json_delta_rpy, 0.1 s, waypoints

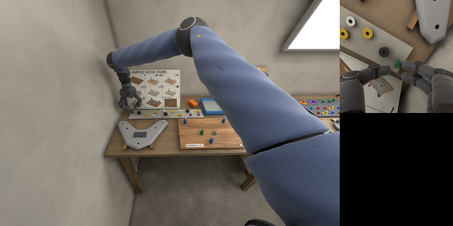R 892 139 58, -1 0 -100, -29 96 0, 24, tips 0 -24 159, 15 22 160, -15 23 160. Base. Camera 142 -16 599, 76 -13 -64, -17 -99 0

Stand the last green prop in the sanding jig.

{"arm": {"position": {"x": 0.3, "y": -0.2, "z": -20.1}, "rotation": {"roll": 0.0, "pitch": 0.0, "yaw": -0.1}, "thumb": {"thumb_x": 0.0, "thumb_y": -0.6, "thumb_z": 0.0}, "index": {"index_x": 0.0, "index_y": 0.3, "index_z": 0.1}, "middle": {"middle_x": 0.0, "middle_y": 0.3, "middle_z": 0.8}}, "base": {"forward": -0.2, "left": 0.0, "turn_left": 0.0}}
